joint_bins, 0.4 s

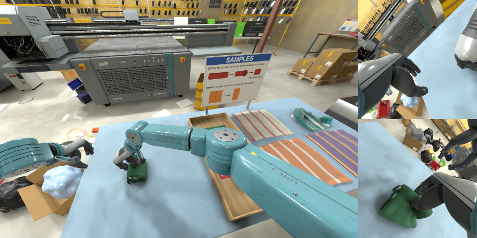R joints 76 -19 -93 52 87 -54 -29, 401 216 864, 1 -12 -99, -11 99 -12, 10, tips 16 33 124, 21 57 126, 6 58 126. L joints -8 84 -3 135 39 -64 68, 398 372 939, 0 0 -100, -98 -22 0, 45, tips 15 -17 124, 21 -76 125, 4 -77 125. Torso joints 322. Base. Head 0 42. Camera 147 0 1384, 74 0 -67, 0 -100 0

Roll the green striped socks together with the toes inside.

127 123 129 121 129 127 125 82 127 120 128 128 132 127 127 133 128 128 128 128 128 128 128 128 119 128 128 128 128 128 128 128 128 128 128 128 128 128 128 128
